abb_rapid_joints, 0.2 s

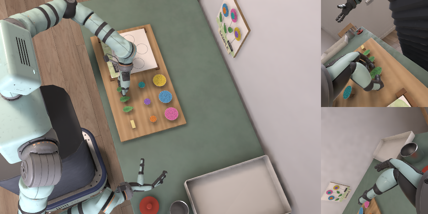R joints -27 25 16 137 56 -33 105, 371 -328 201, 73 68 5, 64 -67 -38, 81, tips 13 -10 103, 18 89 104, 3 90 105. L joints 57 45 -70 91 120 -66 -30, 395 79 27, -20 3 -98, 10 100 1, 12, tips 14 -21 90, 15 -55 91, 5 -36 57. Torso joints 279. Base. Camera 181 -541 1465, 22 31 -92, 92 -39 9
T_ROB_R: MoveAbsJ [-27.3,25.0,16.3,136.8,56.3,-33.3,104.6], vmax, fine, tool0;
T_ROB_R: g_MoveTo 80.6;
T_ROB_R: Set_thumb [12.6,-10.3,103.3];
T_ROB_R: Set_index [17.8,89.0,104.3];
T_ROB_R: Set_middle [3.4,89.6,105.3];
T_ROB_L: MoveAbsJ [56.9,44.5,-70.0,91.4,119.9,-66.4,-30.1], vmax, fine, tool0;
T_ROB_L: g_MoveTo 12.4;
T_ROB_L: Set_thumb [14.3,-20.9,89.9];
T_ROB_L: Set_index [14.5,-55.3,91.0];
T_ROB_L: Set_middle [5.2,-36.5,57.4];
Set_torso [278.7];
Set_base [0.0,0.0,0.0];

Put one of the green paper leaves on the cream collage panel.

T_ROB_L: MoveAbsJ [57.1,44.7,-70.0,91.7,120.0,-66.4,-29.8], vmax, fine, tool0;
T_ROB_L: g_MoveTo 10.7;
T_ROB_L: Set_thumb [14.2,-21.4,89.5];
T_ROB_L: Set_index [14.6,-53.4,90.4];
T_ROB_L: Set_middle [5.2,-36.4,58.0];
Set_base [-0.1,0.0,0.0];
